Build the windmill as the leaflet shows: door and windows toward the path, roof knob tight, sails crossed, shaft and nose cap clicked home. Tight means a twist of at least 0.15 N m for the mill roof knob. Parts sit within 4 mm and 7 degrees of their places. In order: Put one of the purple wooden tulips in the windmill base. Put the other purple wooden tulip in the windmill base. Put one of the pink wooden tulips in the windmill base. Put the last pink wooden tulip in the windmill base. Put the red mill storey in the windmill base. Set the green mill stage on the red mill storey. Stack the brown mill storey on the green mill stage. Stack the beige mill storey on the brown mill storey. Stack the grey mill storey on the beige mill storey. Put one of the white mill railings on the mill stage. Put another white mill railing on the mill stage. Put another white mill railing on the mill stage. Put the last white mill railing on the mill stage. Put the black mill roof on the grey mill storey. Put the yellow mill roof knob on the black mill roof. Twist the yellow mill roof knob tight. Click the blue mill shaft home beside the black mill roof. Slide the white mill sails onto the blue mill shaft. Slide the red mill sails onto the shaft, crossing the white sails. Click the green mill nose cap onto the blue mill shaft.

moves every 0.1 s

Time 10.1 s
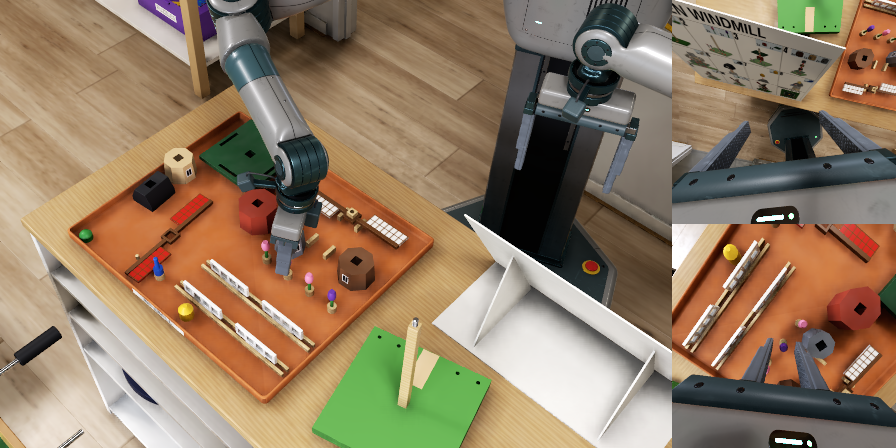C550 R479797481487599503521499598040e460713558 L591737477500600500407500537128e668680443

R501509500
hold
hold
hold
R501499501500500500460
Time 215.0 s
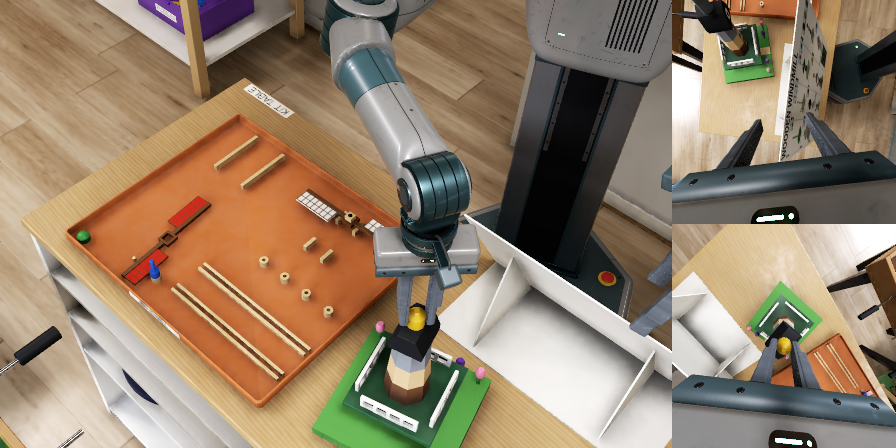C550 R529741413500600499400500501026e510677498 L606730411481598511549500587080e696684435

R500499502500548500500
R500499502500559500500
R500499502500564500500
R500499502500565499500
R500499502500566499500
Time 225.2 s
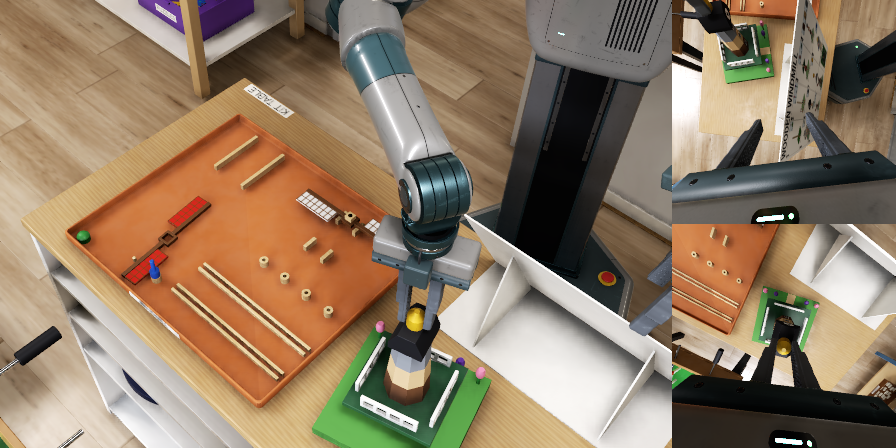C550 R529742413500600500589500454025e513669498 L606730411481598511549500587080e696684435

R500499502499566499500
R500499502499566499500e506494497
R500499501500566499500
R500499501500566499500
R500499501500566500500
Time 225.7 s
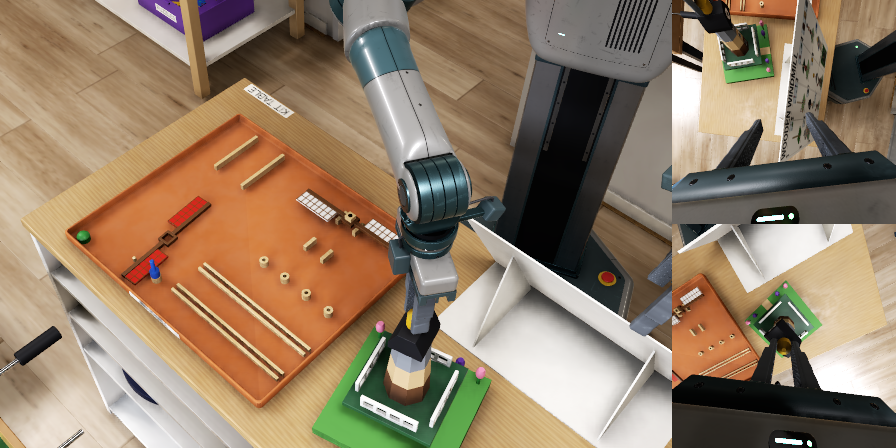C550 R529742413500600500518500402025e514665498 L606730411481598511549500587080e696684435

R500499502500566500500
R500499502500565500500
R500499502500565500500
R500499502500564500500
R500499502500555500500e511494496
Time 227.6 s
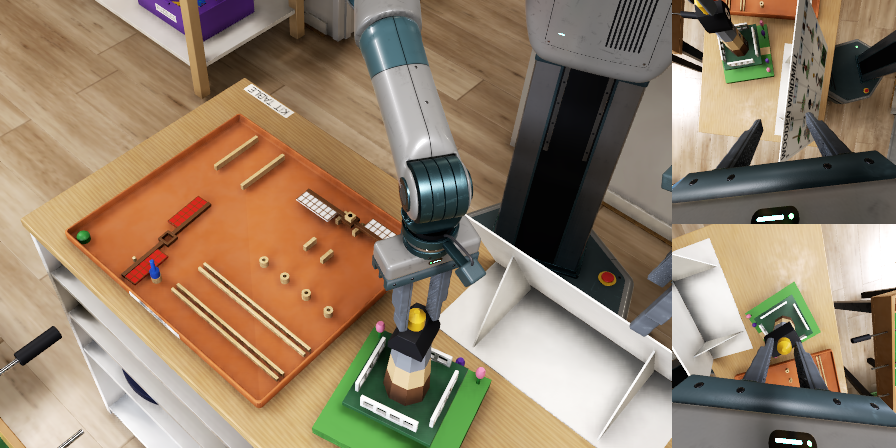C550 R529742413500600500408500462038e518659498 L606730411481598511549500587080e696684435

R500499502500467500500
R500499501499452500500
R500499501500441500500
R499499502500436500500
R499499502500434501500
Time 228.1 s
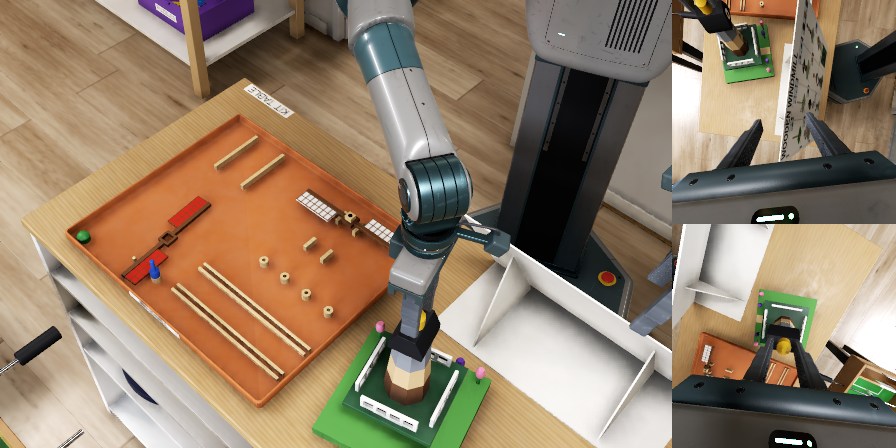C550 R529742413500600500462500407038e516662498 L606730411481598511549500587080e696684435

R499499502499434500500
R500499502499434500500
R500499502500435500500
R500500502500434501500
R500499501500434501500
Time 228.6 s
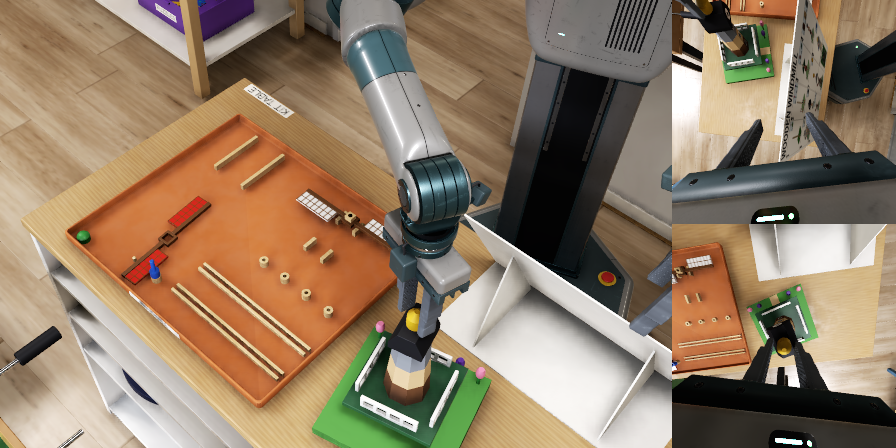C550 R529742413500600500559500419038e513667498 L606730411481598511549500587080e696684435

R500499501499434500500
R500499502500434500500e501508498
R500499502500434500500
R500499502500434501500
R500499501500435500500
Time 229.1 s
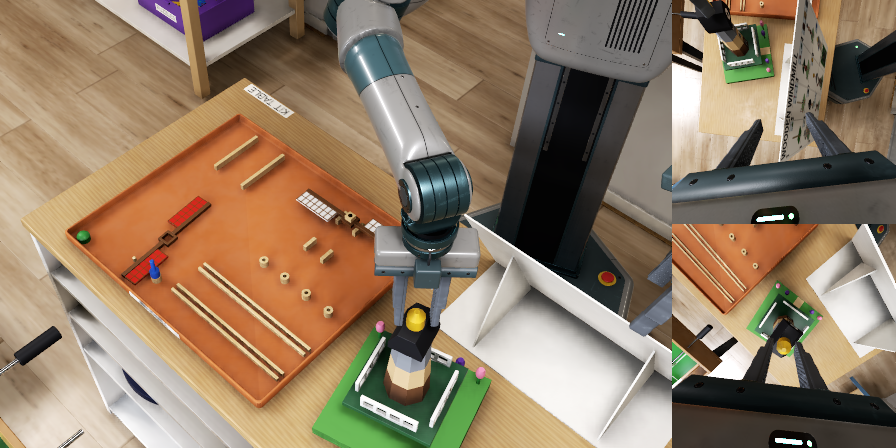C550 R529742413500600499600500507038e512669498 L606730411481598511549500587080e696684435

R500499502500435500500
R500499501500434500500
R500500502500434500500
R500499502500434500500
R500499502499434500500
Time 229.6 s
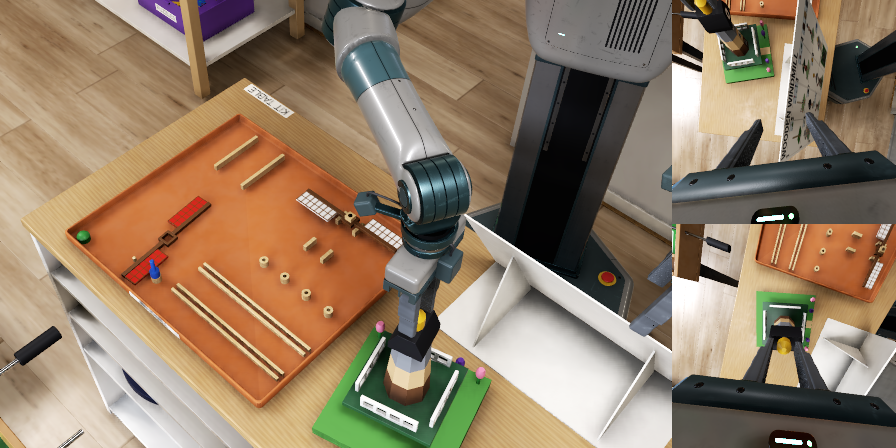C550 R529742413500600500547500588038e511673498 L606730411481598511549500587080e696684435

R500499502499434500500
R500499502500434501500e503505498
R500499502500434501500
R501499501500434501500
R500499501500434500500
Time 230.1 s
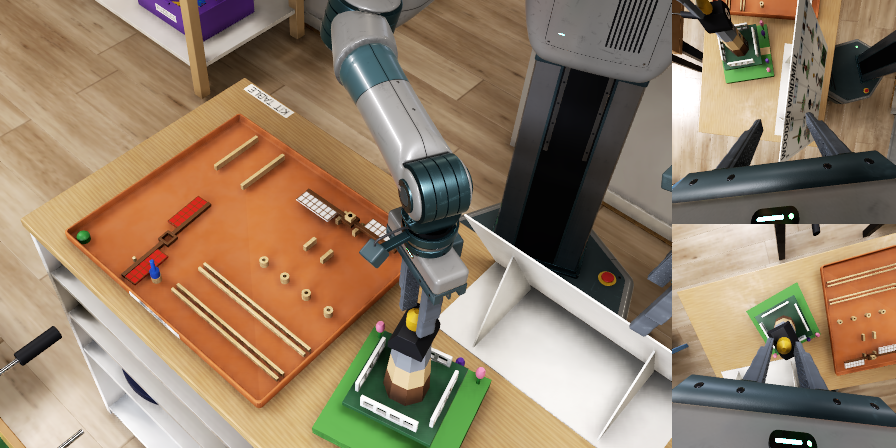C550 R529742413500600499450501586038e510675498 L606730411481598511549500587080e696684435

R500499501500435500500
R499499502500435501500
R500499502500434501500
R500499502500440501500
R500499502500451500500
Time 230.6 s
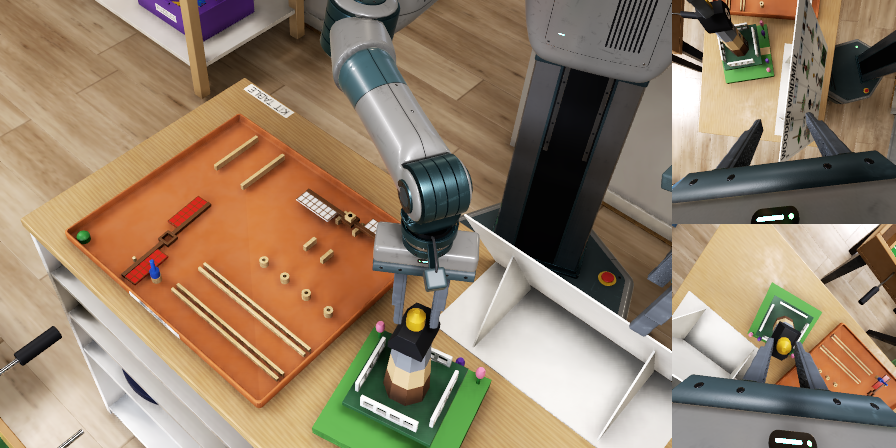C550 R529742413500600499400500507038e510677498 L606730411481598511549500587080e696684435

R500499502500467500500
R500499502500482500500
hold
hold
hold
R500499501500501500475
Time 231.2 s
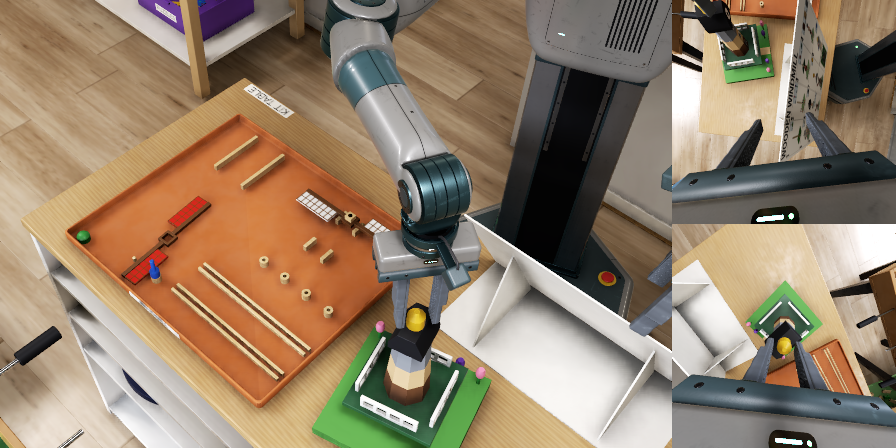C550 R529742413500600499401500485038e510678497 L606730411481598511549500587080e696684435

hold
hold
R500499502
R500499502500502500500
R500499502500511500500
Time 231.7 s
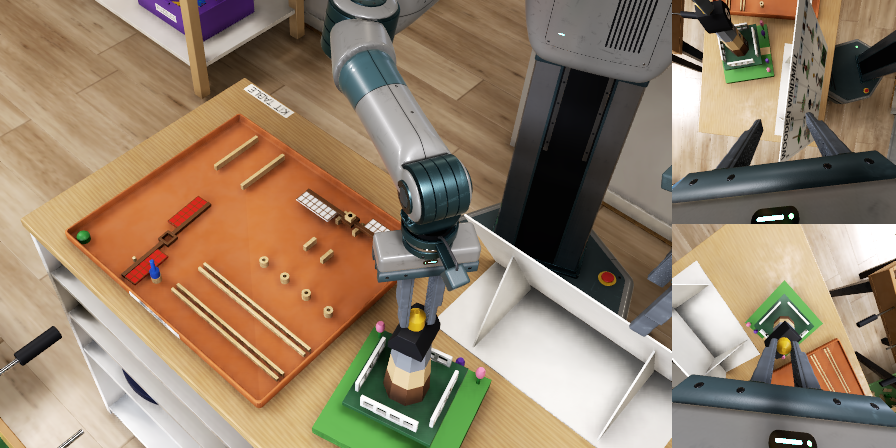C550 R529742413500600500401500487026e510678497 L606730411481598511549500587080e696684435

R500499502500524500500
R500499502500541500500e505497498
R500499502500554500500
R500499502500562500500
R500499502500565500500
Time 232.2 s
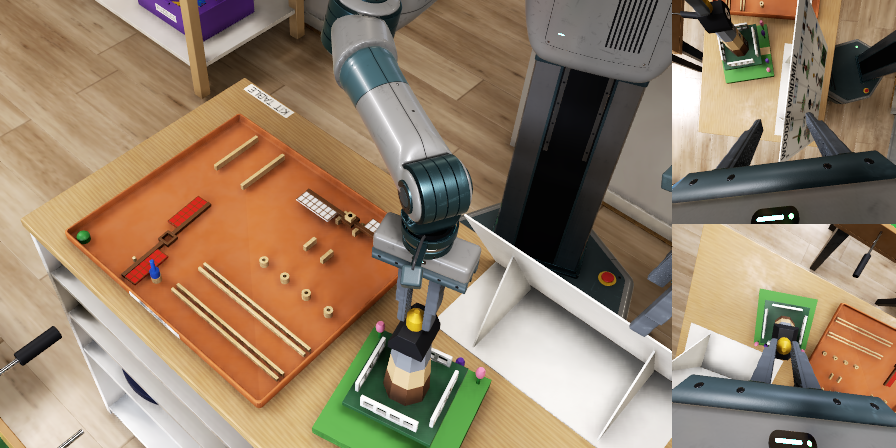C550 R529742413500600500416500555026e510676497 L606730411481598511549500587080e696684435

R500499502500565500500
R500499502500566499500
R500499502499566499500
R500499502499566500500e504496498
R500499502499565500500
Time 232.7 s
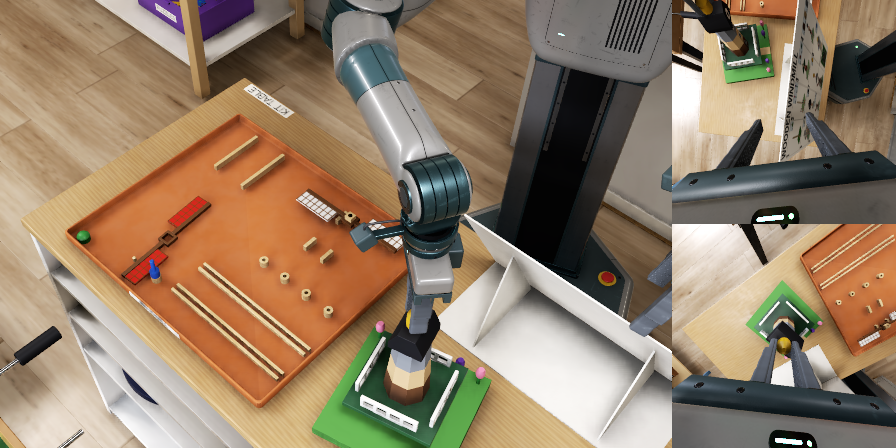C550 R529742413500600500502500600026e511674498 L606730411481598511549500587080e696684435

R500499502499565500500
R500499501499566499500
R500499501499566499500
R500499501499566499500e505497497
R500499501500566500500
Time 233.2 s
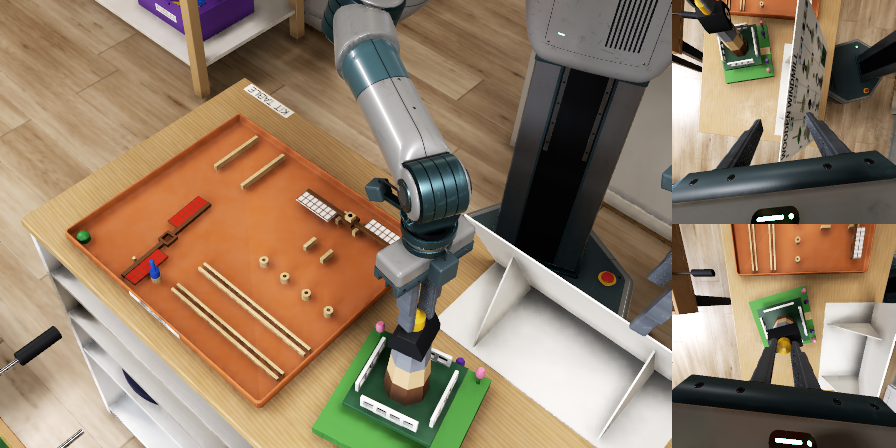C550 R529742413500600499585500552026e511672498 L606730411481598511549500587080e696684435

R500499502500566500500
R500499502500566500500
R500499502500566499500e507495496
R500499502500566499500
R500499501500565499500
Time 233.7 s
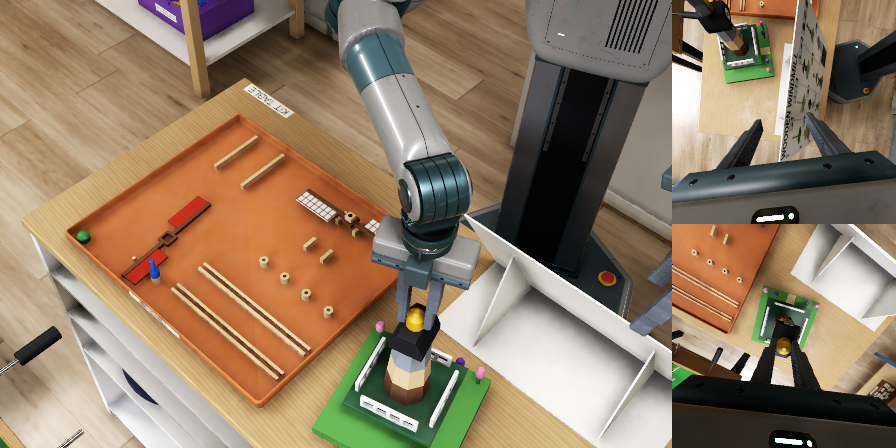C550 R529742413500600499589500455026e513668498 L606730411481598511549500587080e696684435

R500499501500565500500
R500499501500566500500
R500499502499566500500
R500499502499566500500
R500499502500566500500
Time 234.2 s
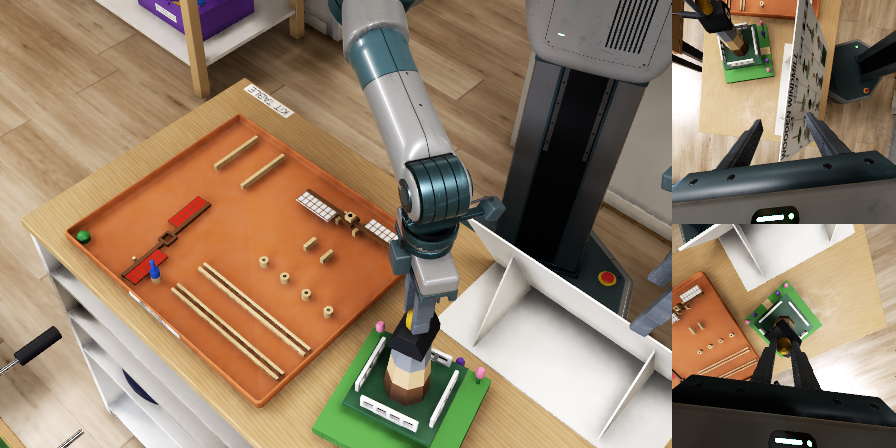C550 R529742413500600499510499400026e514666498 L606730411481598511549500587080e696684435

R500499502500566499500e509494496
R500499502500565499500
R500499502500565500500
R500499502500564500500
R500499502500555500500
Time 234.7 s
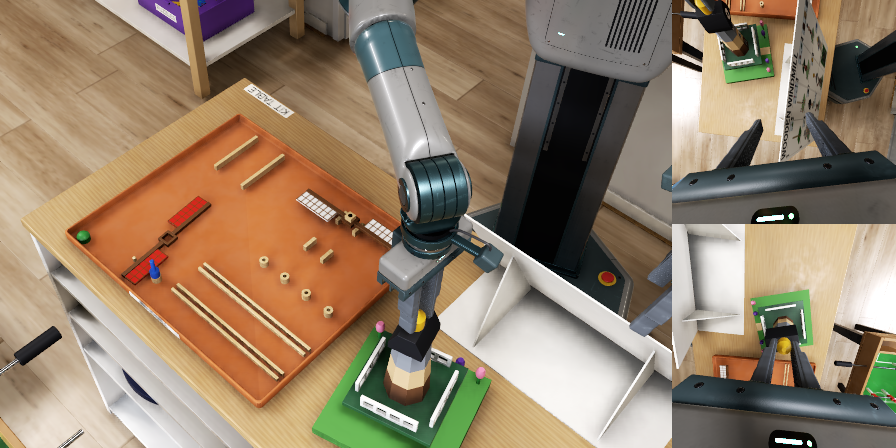C550 R529742413500600499422499438026e517661498 L606730411481598511549500587080e696684435

R500499502500542500500
R500499502500525500500
hold
hold
hold
hold
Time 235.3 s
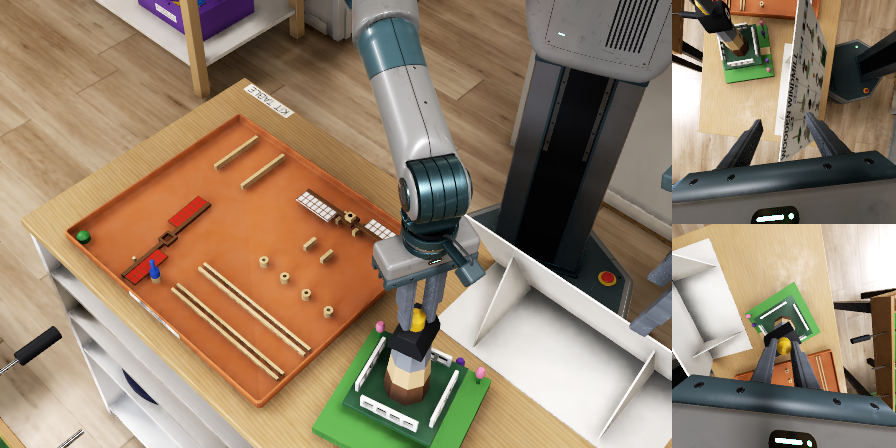C550 R529742413500600499407500464026e518660498 L606730411481598511549500587080e696684435

R500499502500500500512
hold
hold
hold
R500500501500494500500
R500499501500484500500
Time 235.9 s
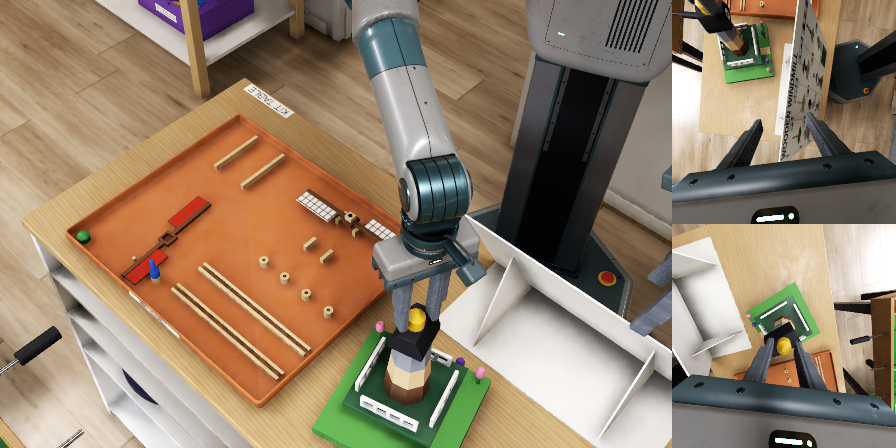C550 R529742413500600499408500460038e518660498 L606730411481598511549500587080e696684435

R500499502500469500500
R499499502500454500500
R500499502500443500500
R499499502499438500500
R500499502499437500500
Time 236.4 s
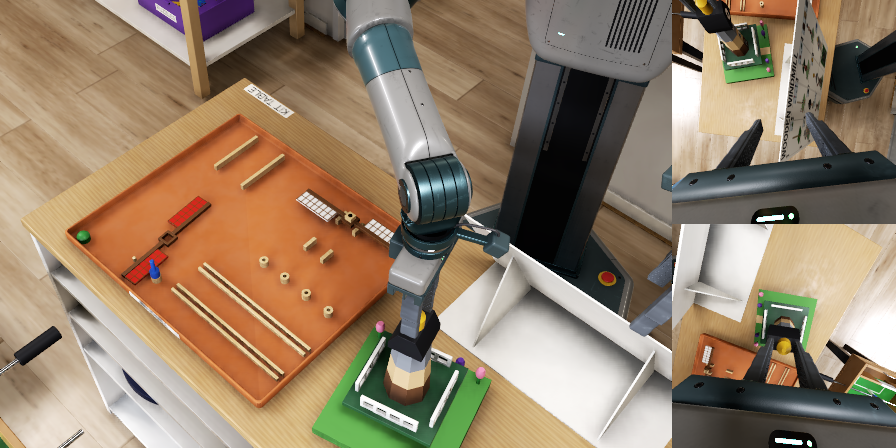C550 R529742413500600499461499408038e516663498 L606730411481598511549500587080e696684435

R499499502500437501500
R500499501500437501500
R500499501500436501500
R500500502500436500500e500509498
R500499502500437500500
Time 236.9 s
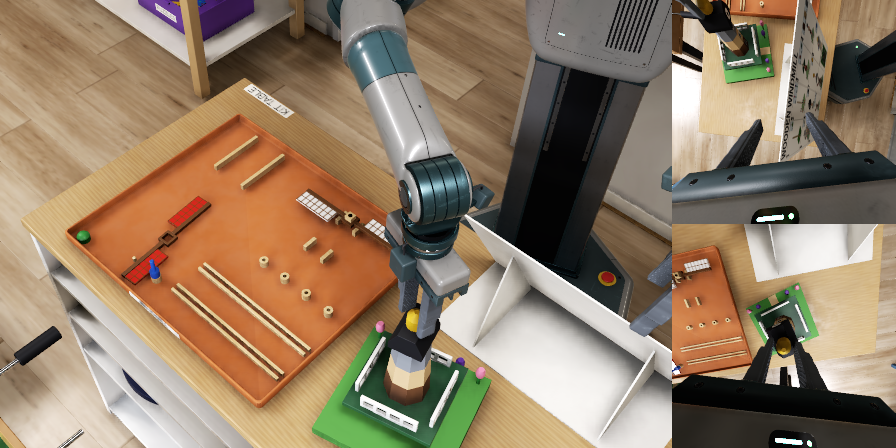C550 R529742413500600500555500416038e514667498 L606730411481598511549500587080e696684435

R500499502500443500500
R500499502500453500500
R499499502499468500500
R500499501499483500500
hold
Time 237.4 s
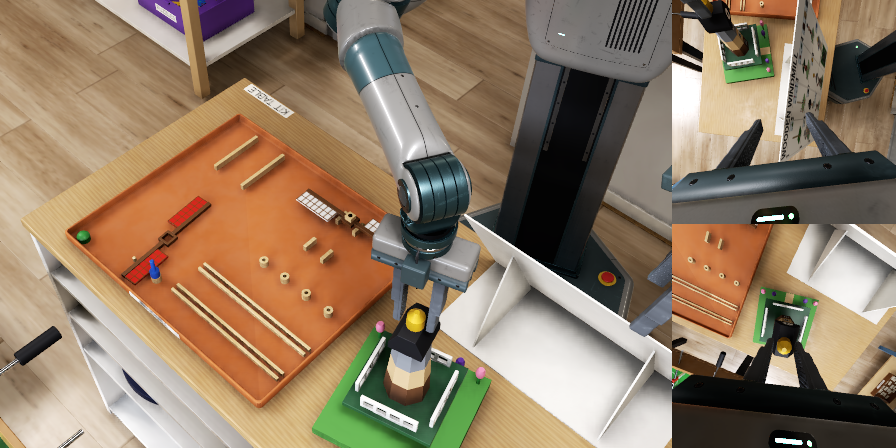C550 R529742413500600499591500458038e512668498 L606730411481598511549500587080e696684435

R501499502500499500500
hold
R500499502
R500499501500500500476
hold
hold
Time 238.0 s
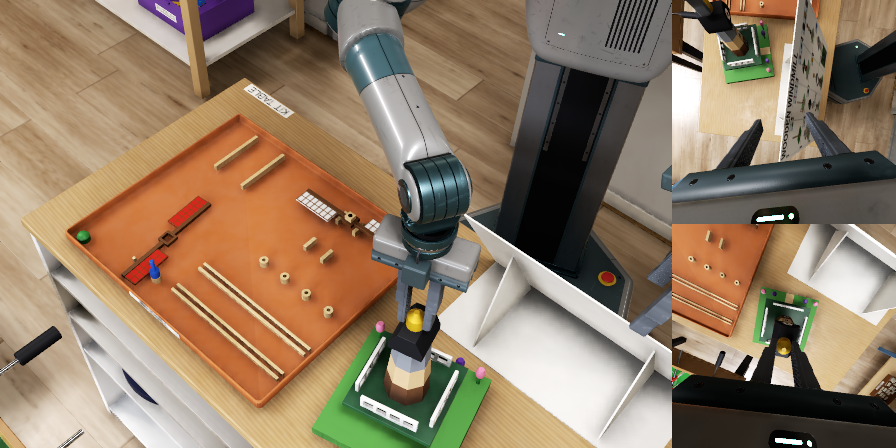C550 R529742413500600499591500458026e513668498 L606730411481598511549500587080e696684435

hold
R500499502500506500500
R500499502500515500500
R500500502500529500500
R500500502500543500500
R500501502500553500500
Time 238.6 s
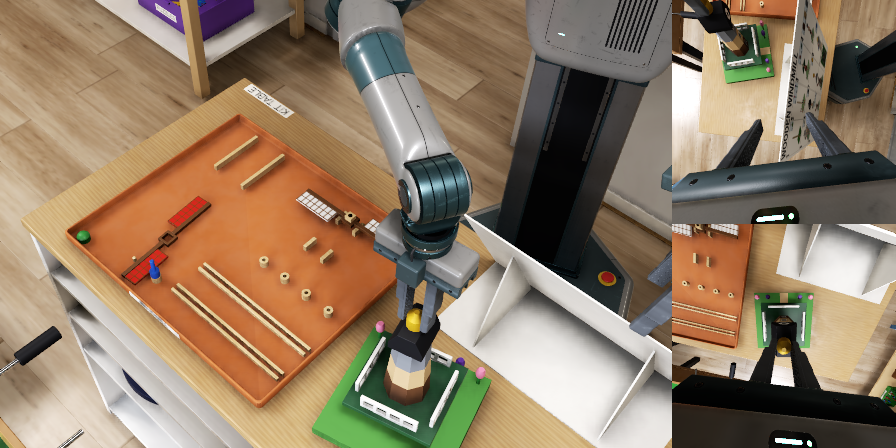C550 R529742413500600499574500433026e513668498 L606730411481598511549500587080e696684435

R500502502500557499500
R500502502500558499500
R500503502500558499500e507497497
R500503502500559500500
R500503502500559500500
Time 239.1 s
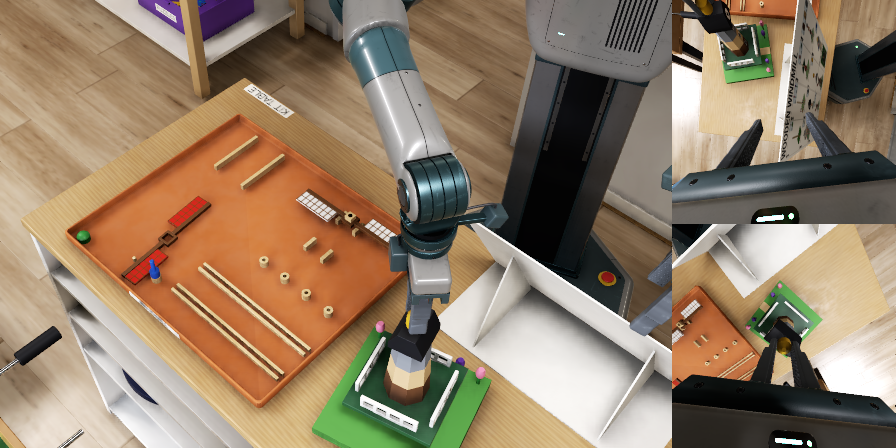C550 R529742413500600499495499400026e515665498 L606730411481598511549500587080e696684435

R500503502500559500500
R500503502500559500500
R500503502500554500500
R500503502500544500500
R500503502500530499500
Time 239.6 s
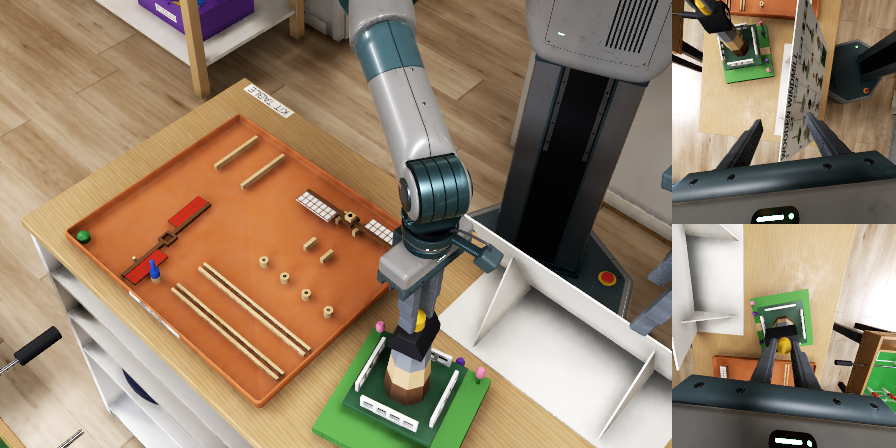C550 R529742413500600499423499436026e517661498 L606730411481598511549500587080e696684434

R500503502500517499500
hold
R500502502
hold
hold
R500500502
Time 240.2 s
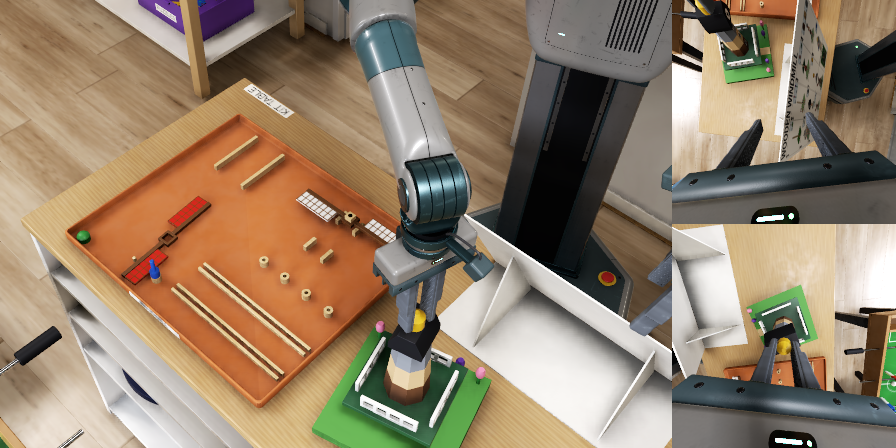C550 R529743413500600499414500448026e517661498 L606730411481598511549500587080e696684435

R500498502500500500512
hold
hold
hold
R500498502500498500500
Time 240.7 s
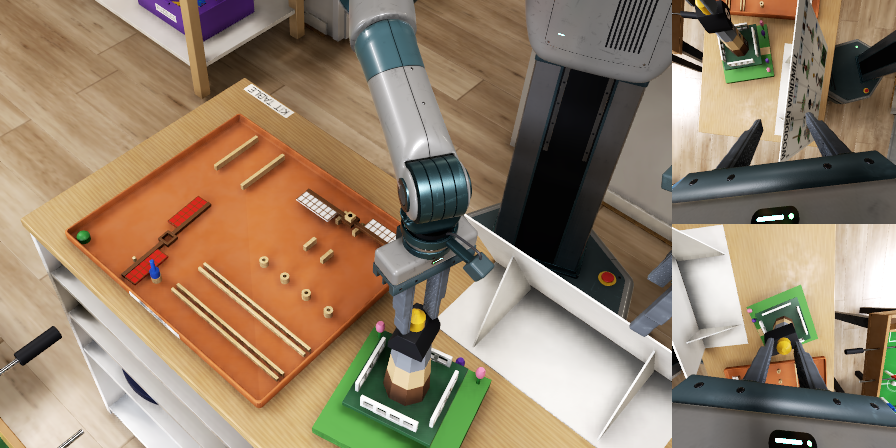C550 R529742413500600499414500448038e517661498 L606730411481598511549500587080e696684435

R500499502500490500500
R500499502500481500500
R500500502500474500500
R499499502500473501500
R500499501500481501500
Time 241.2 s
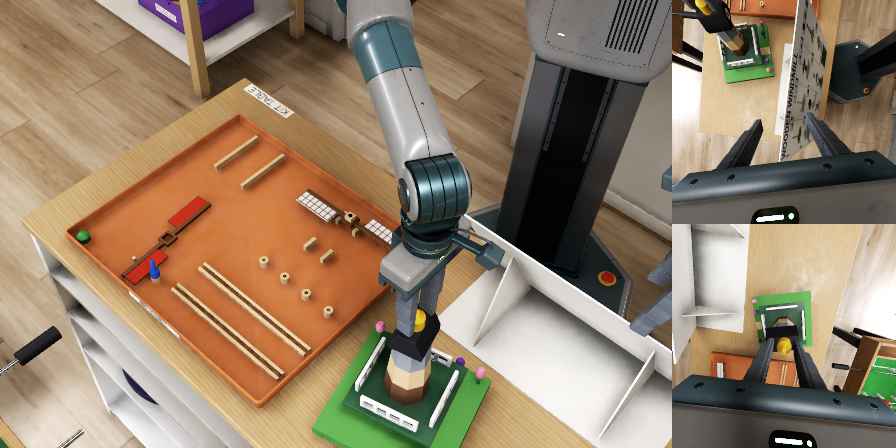C550 R529742413500600499434499425038e516662498 L606730411481598511549500587080e696684435

hold
hold
hold
hold
R499499502500500500476
hold
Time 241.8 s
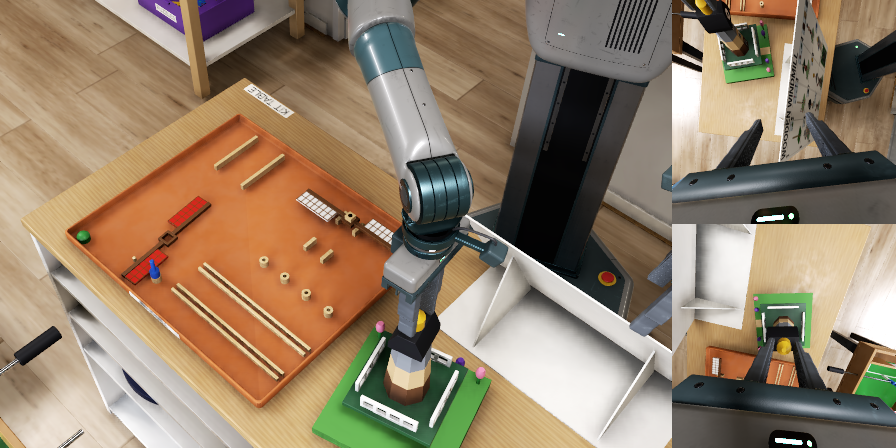C550 R529742413500600499438499422026e516662498 L606730411481598511549500587080e696684435

hold
hold
R500500502500503499500
R500502502500507499500
R500503502500514500500
R500503502500522500500
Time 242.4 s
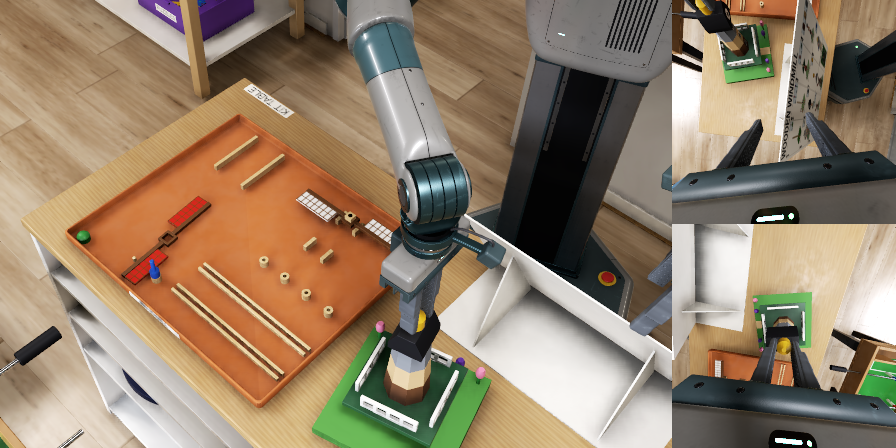C550 R529742413500600499433500426026e516662498 L606730411481598511549500587080e696684435

R500503502500524500500
R500503502500522500500
R500503502500516500500
hold
hold
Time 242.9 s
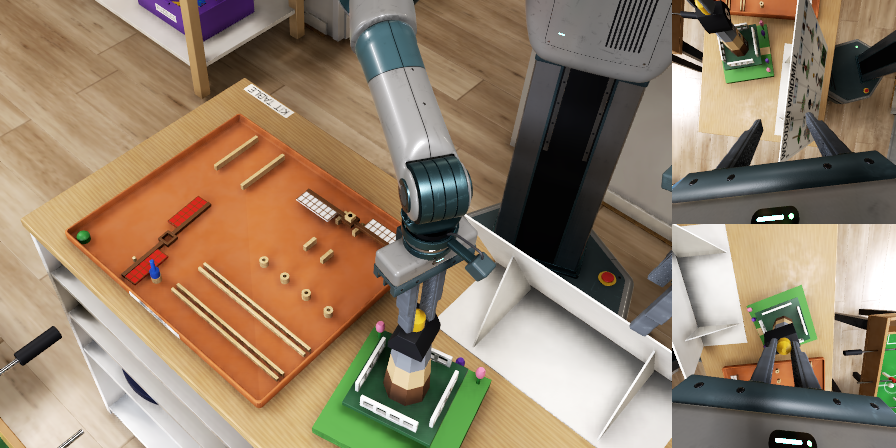C550 R529743413500600499415499447026e517661498 L606730411481598511549500587080e696684435

R500502502
hold
hold
R500500502
R500498502500501500512
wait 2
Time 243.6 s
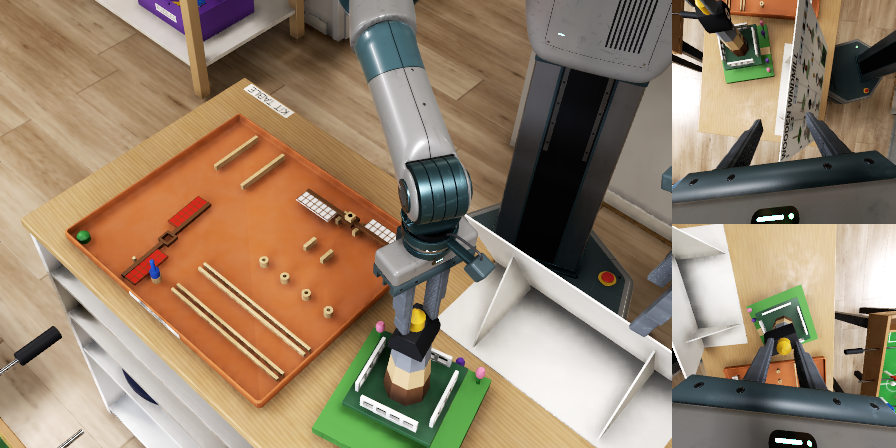C550 R529742413500600499415499448038e517661498 L606730411481598511549500587080e696684435

hold
R500498502500498500500
R500499502500490500500
R500499502500481500500
R500500502500475500500
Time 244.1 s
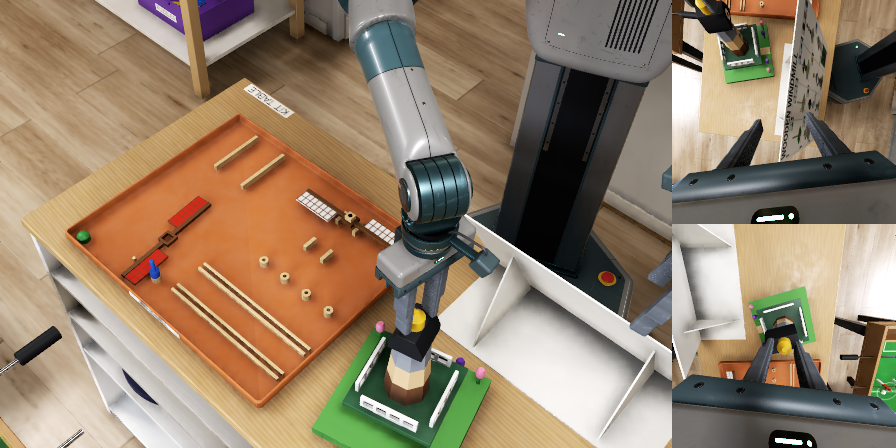C550 R529742413500600499423499436038e516662498 L606730411481598511549500587080e696684435

R500499501500474500500
R500499501500481500500
hold
R500499502
hold
hold
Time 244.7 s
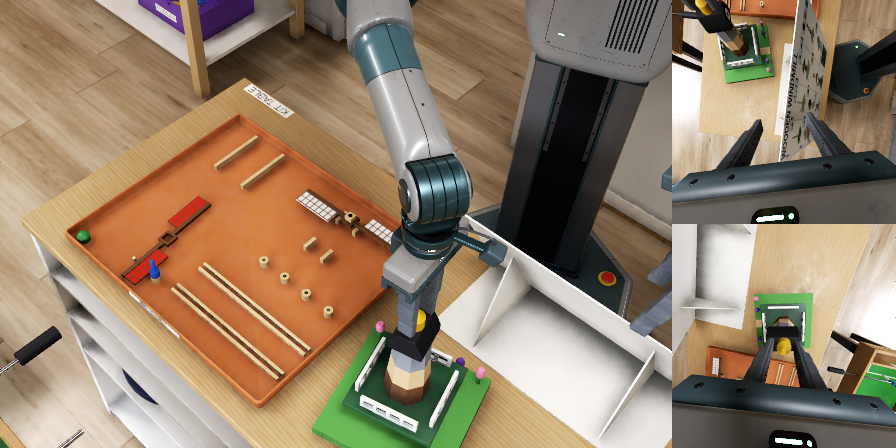C550 R529742413500600499438500422038e516663498 L606730411481598511549500587080e696684435

R500499502500500500476
hold
hold
hold
R500500502500501500500
R500501502500505500500
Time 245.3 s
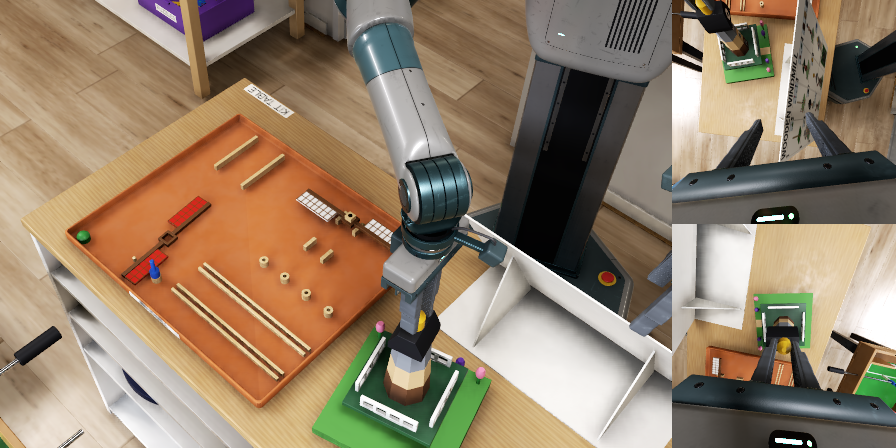C550 R529742413500600499437499422026e516663498 L606730411481598511549500587080e696684435

R500503502500511500500
R500503502500519500500e506501496
R500503502500524500500
R500503502500523500500
R500503502500519500500
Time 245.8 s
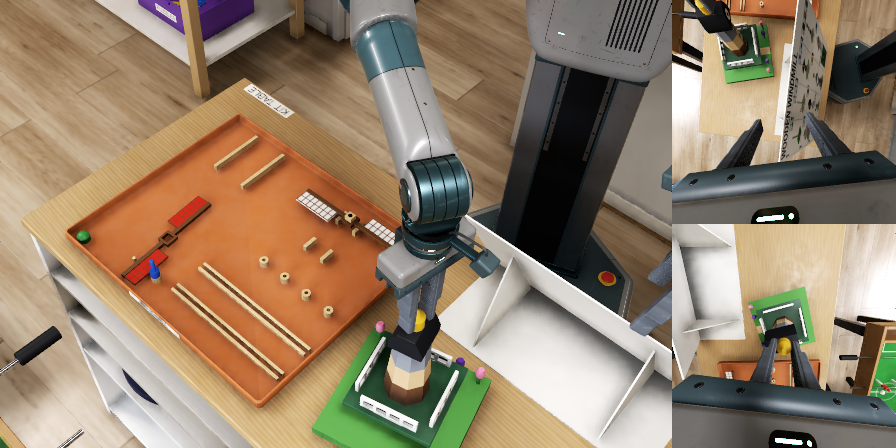C550 R529742413500600499419499441026e517661498 L606730411481598511549500587080e696684435

R500502502500512499500
hold
R500502502
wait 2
R500500502
R500498502500501500512
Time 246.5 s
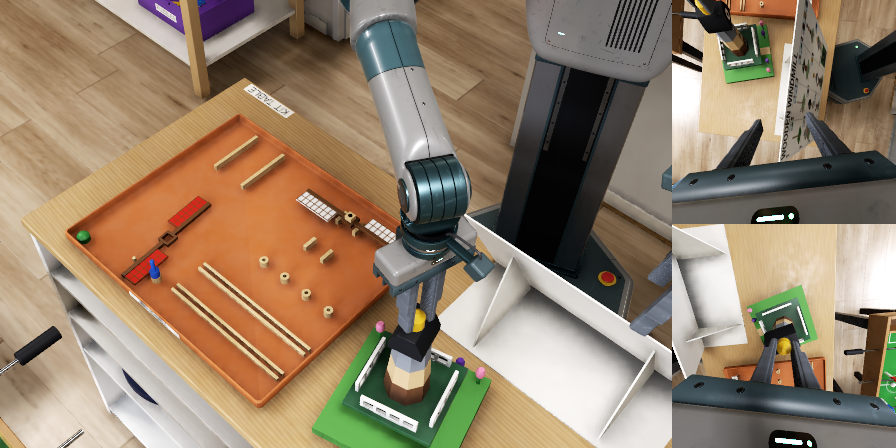C550 R529743413500600499415500447026e517661498 L606730411481598511549500587080e696684435

hold
hold
hold
R500498502500498500500
R500499502500490500500
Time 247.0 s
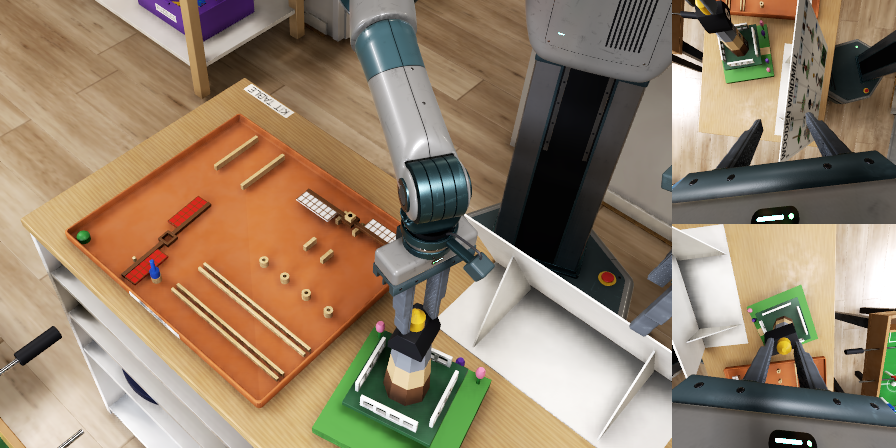C550 R529742413500600499415500448038e517661498 L606730411481598511549500587080e696684435

R500499502500481500500
R500500502500475500500
R499499502500474500500
R499499501500481501500
hold
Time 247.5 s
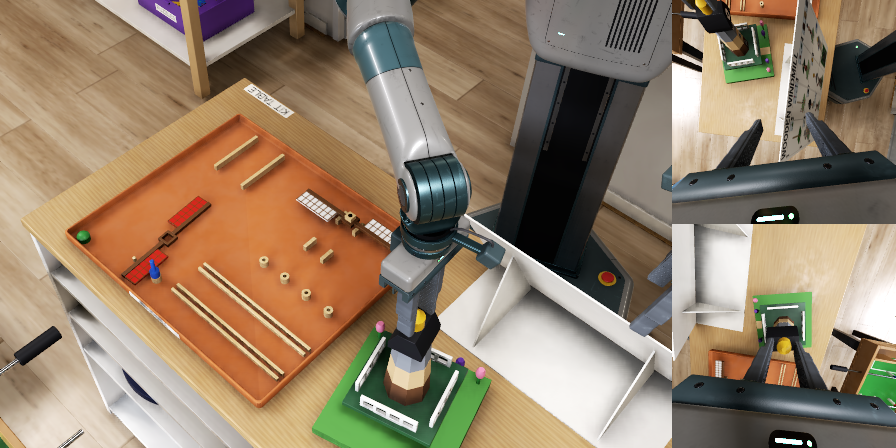C550 R529742413500600499436500423038e516662498 L606730411481598511549500587080e696684435

hold
hold
R500499502500500500476
hold
hold
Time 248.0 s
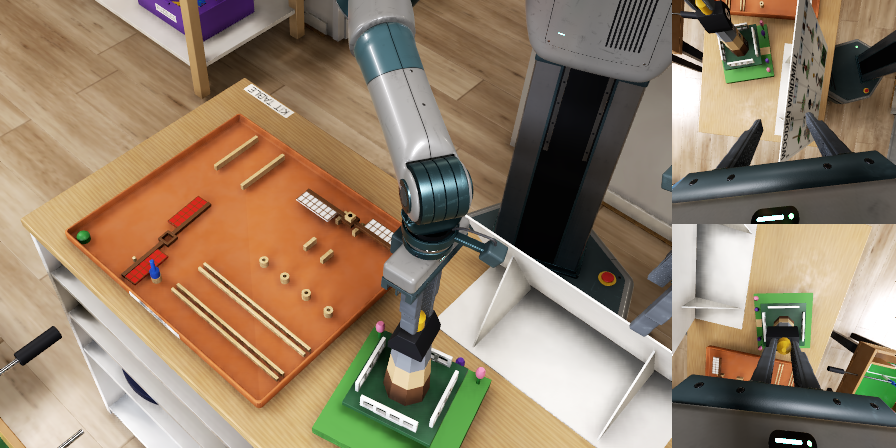C550 R529742413500600500438500422026e516662498 L606730411481598511549500587080e696684435

hold
R500500502499501500500
R500501502499505500500
R500503502500511500500
R500503502500519500500
R500503502500524499500
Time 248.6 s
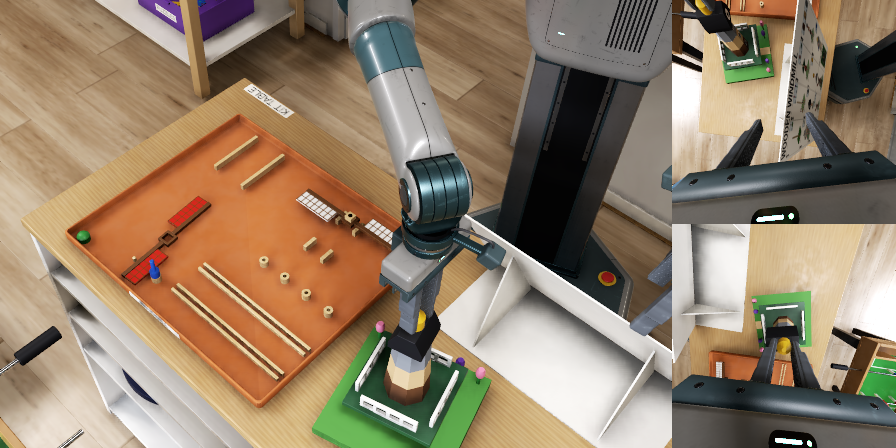C550 R529742413500600499430499428026e516662498 L606730411481598511549500587080e696684435

R500503502500523499500
R500503502500519499500
R500502502500512500500
R500502502
hold
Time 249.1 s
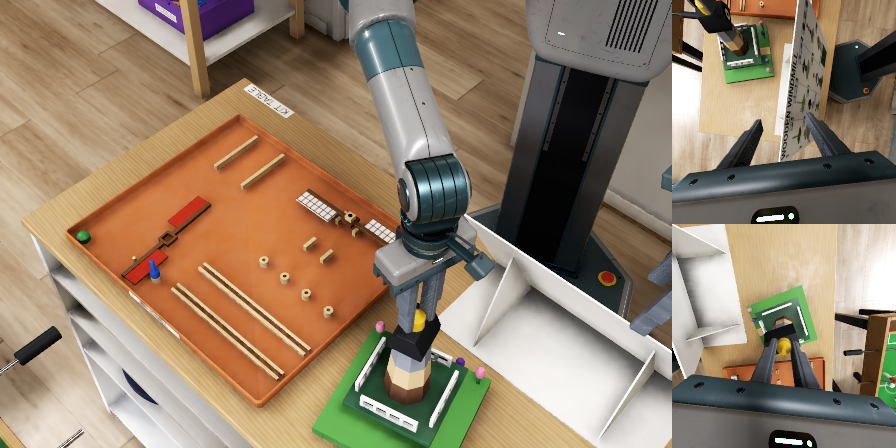C550 R529743413500600499415499447026e516661498 L606730411481598511549500587080e696684435

hold
R500500502
R500498502500501500512
hold
hold
